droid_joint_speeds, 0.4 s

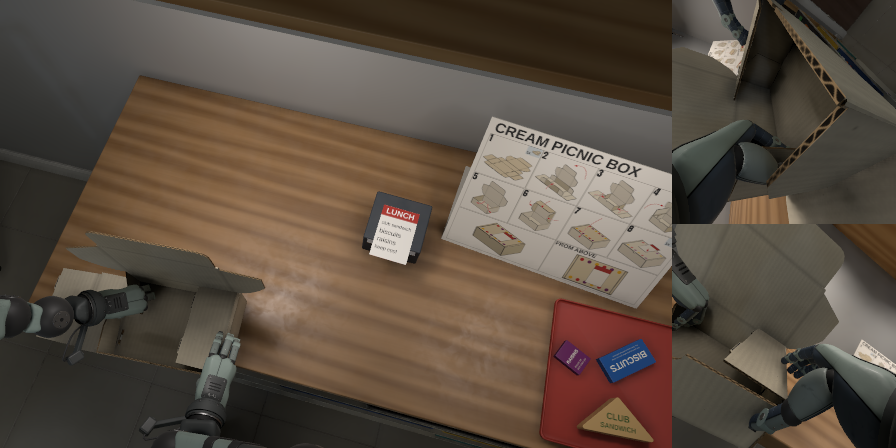R joints 106 22 59 132 70 66 27, 469 -65 938, 39 26 -88, 92 -7 39, 72, tips 13 -3 105, 20 84 106, 2 80 105, -10 81 102. L joints 124 12 7 108 -17 14 -76, 531 139 877, 29 15 -95, -50 87 -2, 0, tips 12 -31 105, 18 -41 105, 4 -42 103, -10 -42 102. Torso joints 736. Base. Camera 406 -318 1952, 35 11 -93, 30 -95 0

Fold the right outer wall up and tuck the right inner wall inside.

[0.31, 0.25, -0.55, 0.02, -1.83, -0.22, -1.90, 0.33, -0.002, 0.023, 0.001, -0.003, -0.013, 0.001, 0.000, -0.007, -0.001, 0.000, -0.005, 0.000, 0.01, 0.01, -0.01, 0.00, -0.01, -0.01, -0.01, 1.00, 0.000, 0.008, 0.004, 0.001, -0.003, 0.002, -0.001, -0.003, 0.001, 0.000, 0.000, 0.000, -0.003, 0.000, 0.000, 0.000]
